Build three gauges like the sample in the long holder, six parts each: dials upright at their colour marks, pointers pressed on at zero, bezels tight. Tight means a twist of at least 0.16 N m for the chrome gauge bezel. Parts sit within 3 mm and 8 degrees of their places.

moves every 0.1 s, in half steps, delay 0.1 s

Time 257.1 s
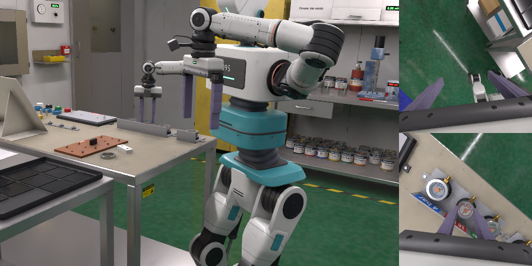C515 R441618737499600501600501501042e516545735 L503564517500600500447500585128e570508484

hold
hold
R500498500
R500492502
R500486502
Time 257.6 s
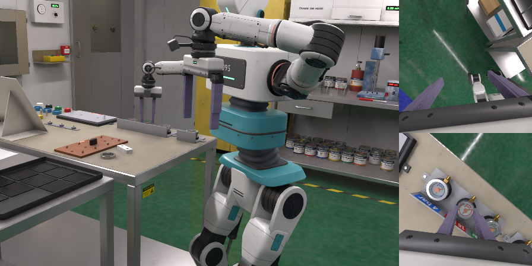C515 R441618737499600501600501501042e517545735 L503564517500600500447500585128e570508484

R500484500
R500490500
R500494500
hold
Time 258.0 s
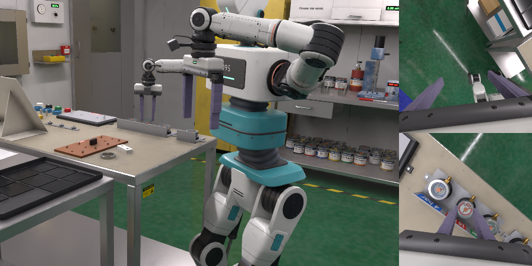C515 R441615737499600501600501501042e517545735 L503564517500600500447500585128e570508484

hold
hold
R500506500496500499500
R500512500494500499500
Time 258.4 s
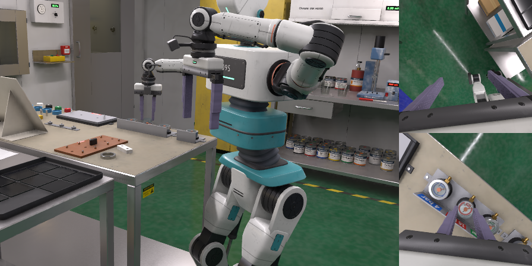C515 R441615737499600500600501501042e517544735 L503564517500600500447500585128e570508484

R500516500494500501500
R500516500e502512498
R500512500
hold
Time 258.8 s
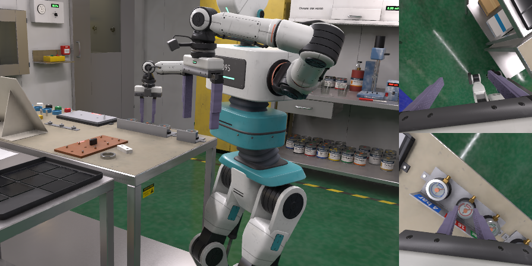C515 R441618737499600497600501501042e517546735 L503564517500600500447500585128e570508484

hold
hold
R500502498
R500500498
R500502500
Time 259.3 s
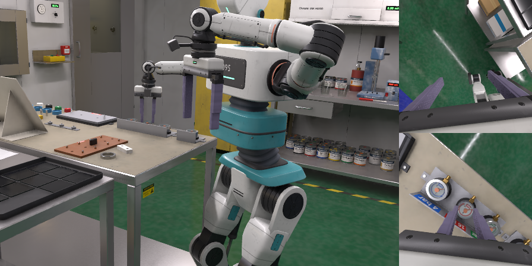C515 R441618737499600497600501501042e516546735 L503564517500600500447500585128e570508484

R500504500
R500504500
hold
hold
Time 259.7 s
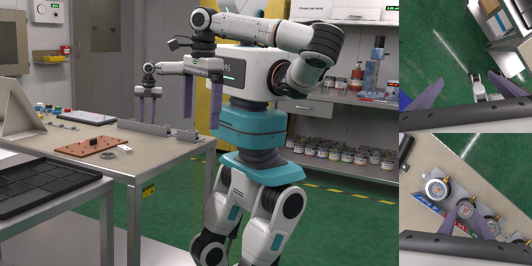C515 R441619737499600497600501501042e517546735 L503564517500600500447500585128e570508484

R500500500500500500510
hold
hold
hold
R500498498
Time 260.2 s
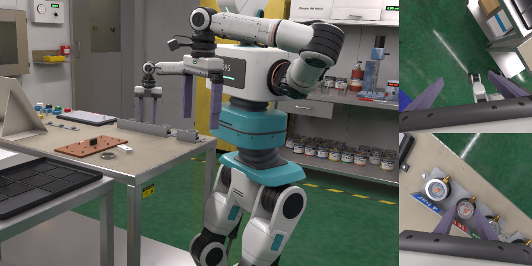C515 R441619737499600497600501501052e517546735 L503564517500600500447500585128e570508484

R501480496500496500500
R498460487500488500519
R490454455502478500500
R480462419502470500500e473494501
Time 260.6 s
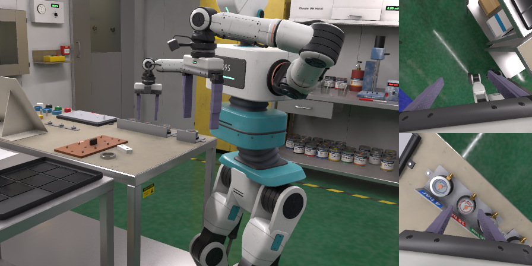C515 R441613735499600497600501507071e517545735 L503564517500600500447500585128e570508484

R476478400500468500500e465502500
R477492394500468500500e456502498
R477498394500466500500
R477500394500466500500
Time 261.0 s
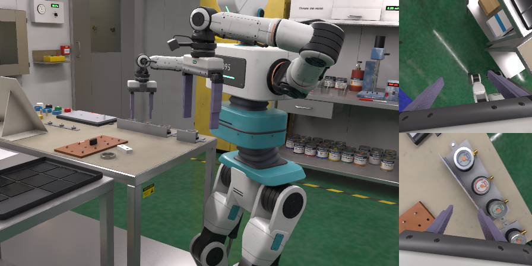C515 R436609713499600498595501532071e510544735 L503564517500600500447500585128e570507484

R477500394500466500500
R475500394500466500500e425494486
R475500392500466500500
R477500392500466502500
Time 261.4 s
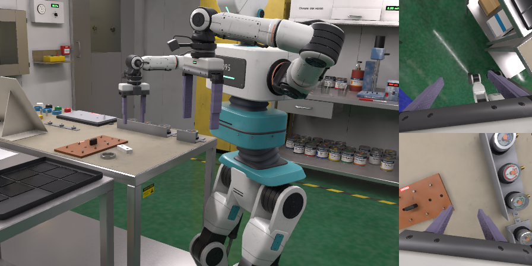C515 R430609690500600499583500555071e495542733 L503564517500600500447500585128e570507484

R477500394498468502500
R477500394498468500500
R475500394500466500500
R475500392500466500500
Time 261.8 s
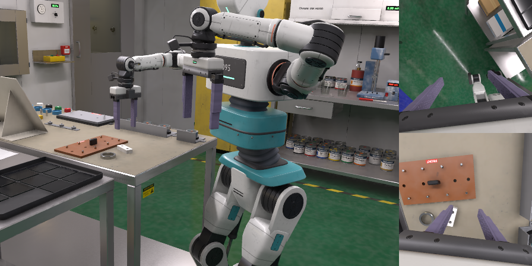C515 R425609666500600500567500575071e476538726 L503564517500600500447500585128e570508484

R477500392500466502500
R477500394500466502500
R477506396500466500500
R476516400500468500500
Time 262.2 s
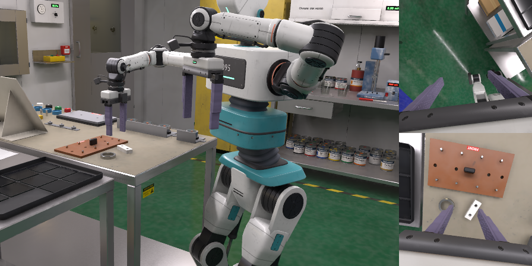C515 R421609645500600500548500588071e457535711 L503564517500600500447500585128e570508484

R482538421498470502500e455496433
R489554449498476502500e470506452
R494552477498486502500
R497544493
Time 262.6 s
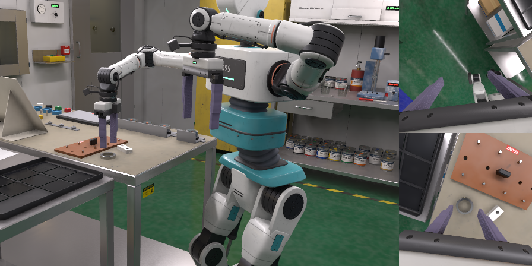C515 R417616628500600501527499596071e446535696 L503564517500600500447500585128e570508484

R500528502
R500510502500500500500
hold
R500500500
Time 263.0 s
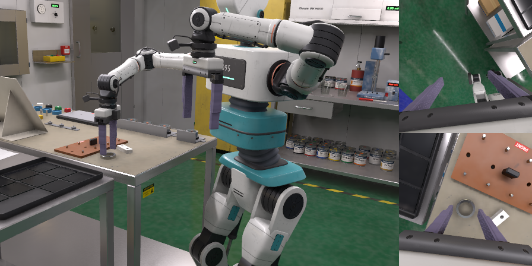C515 R416623627500600500525500597071e445537695 L503564517500600500447500585128e570508484

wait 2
R500508500
R500518500
R500522500
R498520500
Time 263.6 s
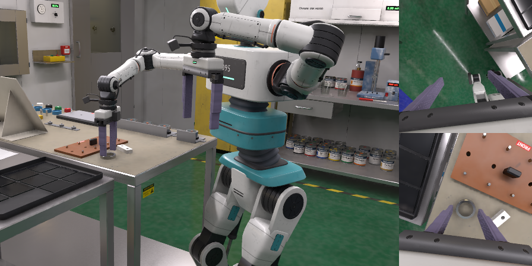C515 R417625627500600500525500597071e445538694 L503564517500600500447500585128e570508484

R500516500
R500508500
R500502500
R500500500500500500478
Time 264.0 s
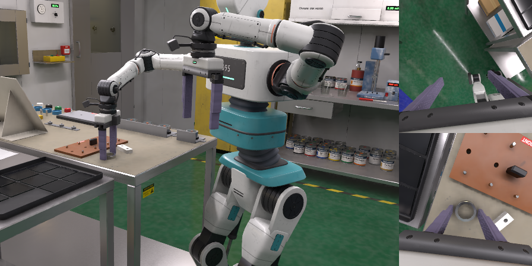C515 R416628627500600500525500597071e444539694 L503564517500600500447500585128e570508484

hold
hold
hold
hold
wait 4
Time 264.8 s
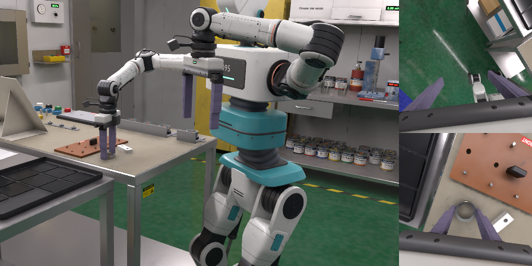C515 R416628627500600500525500597059e444539694 L503564517500600500447500585128e570508484

hold
R500478500
R500452502
R502424509500494500500
R506412523500484500500
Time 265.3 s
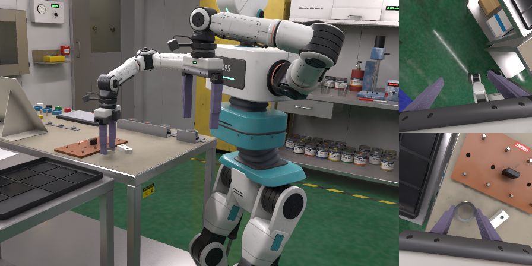C515 R416621628500600500524500597059e445538695 L503564517500600500447500585128e570508484

R514432557500474500500
R520462589502468498500
R523486604502466498500
R523496606500466498500
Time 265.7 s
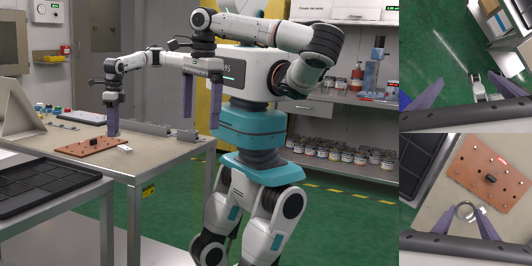C515 R419609639499600500507500600059e453535707 L503564517500600500447500585128e570508484

R525500606500466500500
R525500608502466500500
R523500608502464500500
R523502606502464498500e585520544
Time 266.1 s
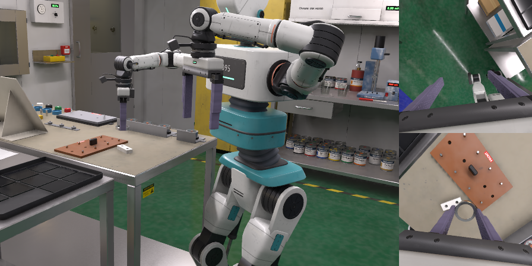C515 R424608663499600499481500598059e470538723 L503564517500600500447500585128e570508484

R525502606502466498500
R523500606502466500500
R525500608502464500500
R525500608502464498500
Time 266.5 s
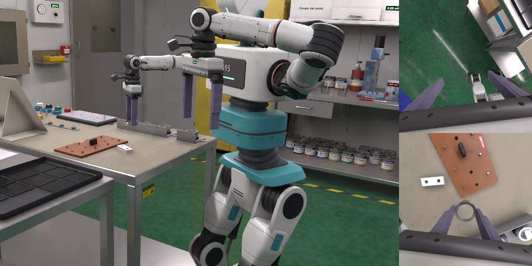C515 R430608689499600500453500588059e490542732 L503564517500600500447500585128e570508484

R523500608502466498500e569510513
R523500606502466500500e564512508
R523500606502464500500e558508505
R523502608502464500500e548500503
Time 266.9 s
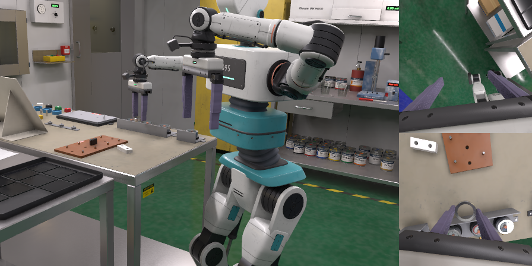C515 R435608710500600500434500575059e506544735 L503564517500600500447500585128e570508484

R523510606500466500500e538498501
R523518598502466500500e531502500
R516530568502474500500e516504499
R508536534502484500500e506506499
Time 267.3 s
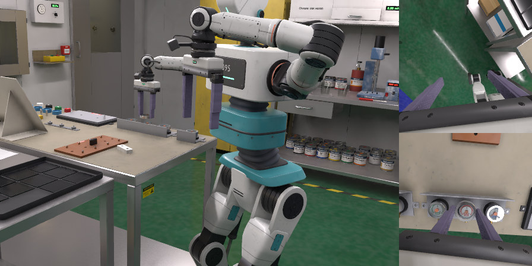C515 R441611734500600499415500553059e515544736 L503564517500600500447500585128e570508484

R502526511502492500500
R500510502
R500502500
hold
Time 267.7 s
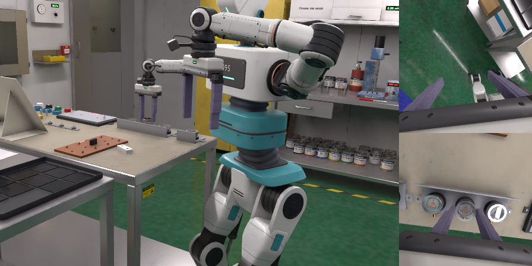C515 R441616737500600500413500549059e517545735 L503564517500600500447500585128e570508484

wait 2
R500506498
R500514498500500498500
R500520498
R500520500
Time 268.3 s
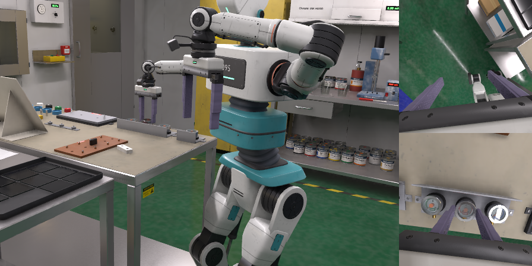C515 R441618737500600500413500549059e516545735 L503564517500600500447500585128e570508484

R500512500
R500506500
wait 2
R498502500
R498500500
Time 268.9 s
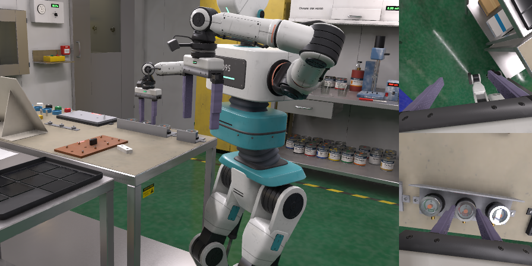C515 R441620737500600501413500549059e516545735 L503564517500600500447500585128e570508484

R498502500
R500504500
hold
R500504500
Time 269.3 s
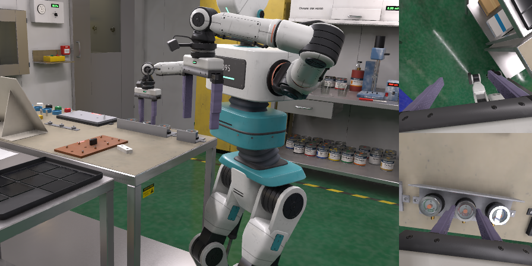C515 R441620737500600500413500549059e516545735 L503564517500600500447500585128e570508484

hold
hold
R500500500
hold
hold
R500502500
R500504500
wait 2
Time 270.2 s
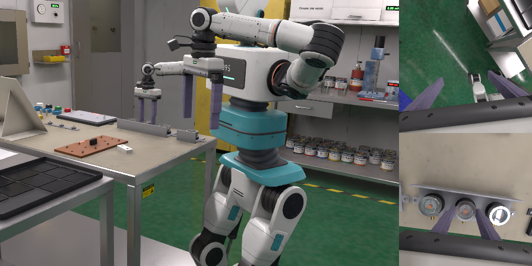C515 R441620737500600500413500549059e516545735 L503564517500600500447500585128e570508484

R502500500
hold
hold
R500502500
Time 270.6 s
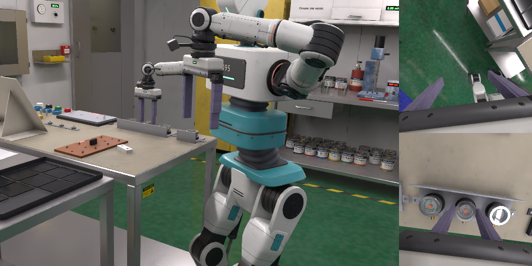C515 R441620737500600500413500549059e516545735 L503564517500600500447500585128e570508484

R500504500
hold
hold
R500504500500516500500e498508500
R502506500500536500500
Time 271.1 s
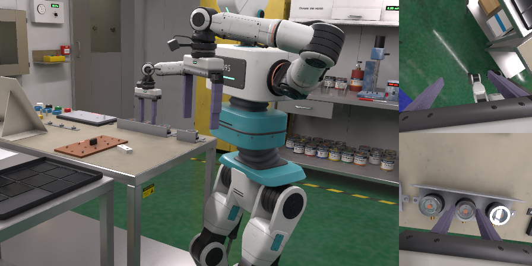C515 R441620737500600500413500549059e516545735 L503564517500600500447500585128e570508484

R502506500500564500500e504508499
R502506500500588500500
R500506500498600500500e502510498
R500506502500604500500
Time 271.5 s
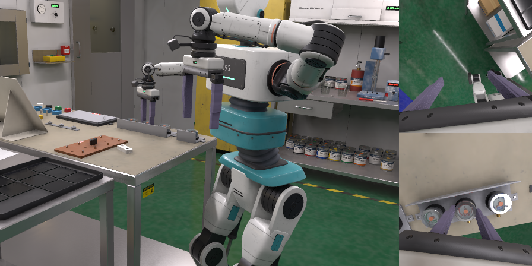C515 R441620737500600501443499582059e516546735 L503564517500600500447500585128e570508484

R502506502500604500500e502512498
R502506500500602500500
R500504500500602500500e500512498
R500504500500602500500
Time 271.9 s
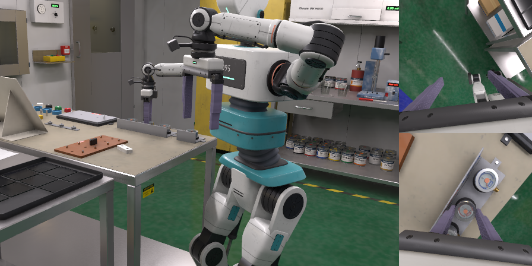C515 R441620737500600500516500599059e516548735 L503564517500600500447500585128e570508484

R500504502500602500500e500512498
R500504502500604500500
R500504502500604500500e500512498
R500504502502602500500e503518496
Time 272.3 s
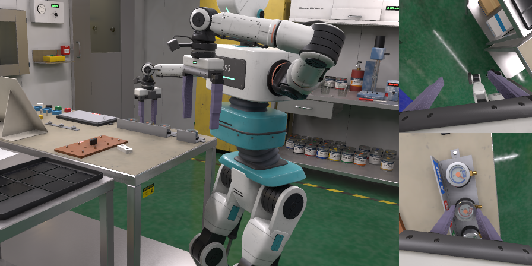C515 R441620737500600500580500559059e516550735 L503564517500600500447500585128e570508484

R500504500500602500500
R500504500500604500500e500510498
R500504500500604500500e503516496
R502504500500602500500
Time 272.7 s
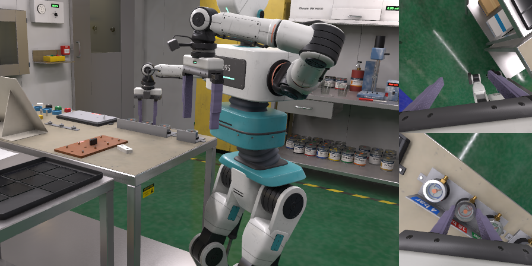C515 R441620737500600500599500486059e516553734 L503564517500600500447500585128e570508484

R502504500500602500500e501516496
R502504500500598500500
R500504500500576500500
R502504500500550500510e500508498
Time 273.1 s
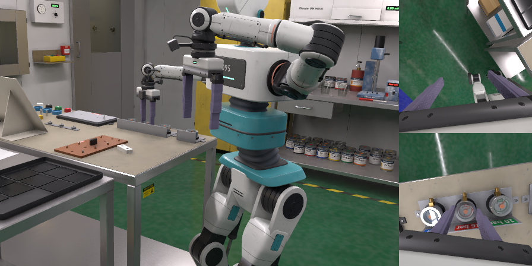C515 R441620737500600500563500422059e516556733 L503564517500600500447500585128e570508484

R502504500500526500508
hold
hold
hold
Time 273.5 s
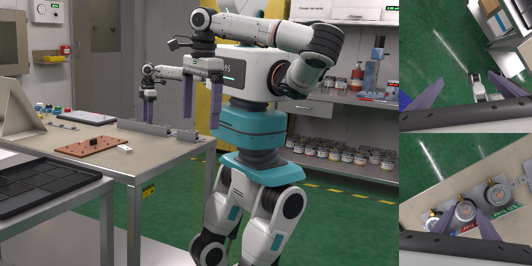C515 R441621737501600500543500410067e516557733 L503564517500600500447500585128e570508484

hold
R498498500500498500500
R498498500500484500500
R500498500500464500500e502498500
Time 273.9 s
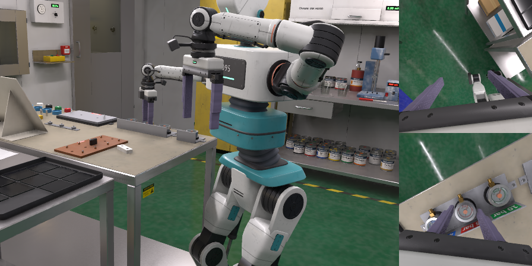C515 R441621737501600500543500410067e516557733 L503564517500600500447500585128e570508484

R500500500500434500500
R500500500500410500500e502488502
R500500500500400500500
R500500500500396500500e502490502
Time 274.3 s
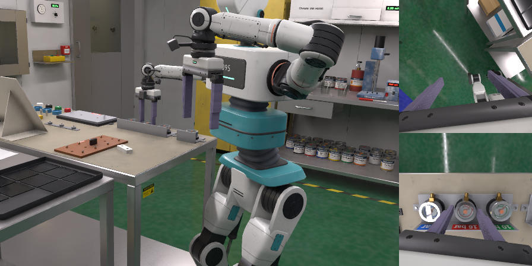C515 R441620737500600500579500439067e516555734 L503564517500600500447500585128e570508484

R500500500500396500500
R500500500500396500500e502488502
R500500500500396500500
R500500500500396500500e500490502
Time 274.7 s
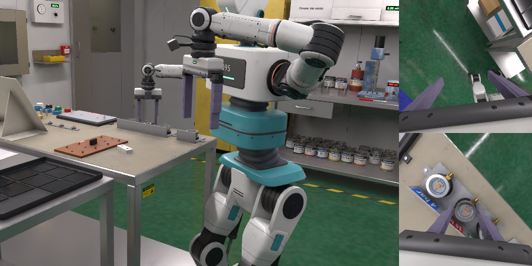C515 R441621737500600500597500523067e516552734 L503564517500600500447500585128e570508484

R500500500500398500500
R500500500500398500500e500490502
R500500500500396500500e498492502
R500500500500396500500
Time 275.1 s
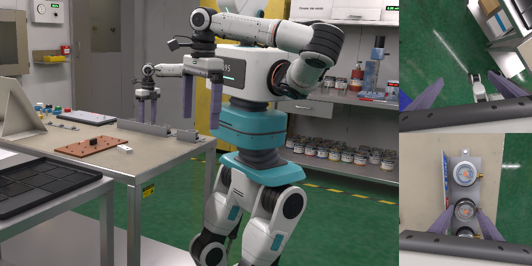C515 R441621737500600500553500585067e516549735 L503564517500600500447500585128e570508484

R500500500500396500500e498490502
R500500500500396500500e502496500
R500500500500396500500
R500500500500398498500e496490501
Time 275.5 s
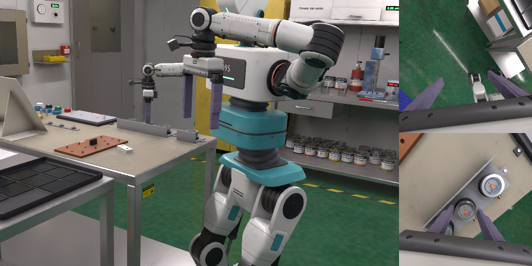C515 R441621737500600500476500597067e516548735 L503564517500600500447500585128e570508484

R500500500500398498500e500498500
R500500500500396500500
R500500500500396500500e502494500
R500500500500396500500
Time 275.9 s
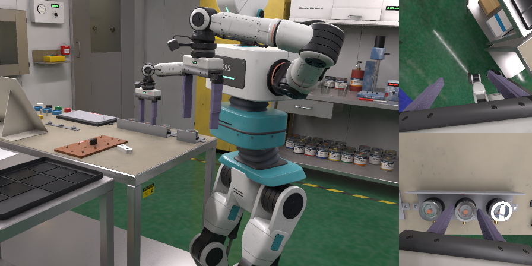C515 R441621737500600501414500552067e516546735 L503564517500600500447500585128e570508484

R500500500500396500500e496494501
R500500500500396498500
R500500500500396498500e496494501
R500500500500398500500
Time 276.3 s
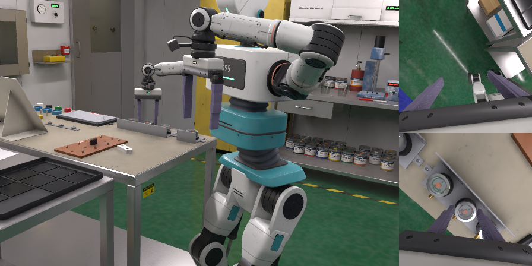C515 R441621737500600501403500475067e516544736 L503564517500600500447500585128e570508484

R500500500500398500500e500498500
R500500500500400498500
R500500500500424498500e500498500
R500500500500452500500
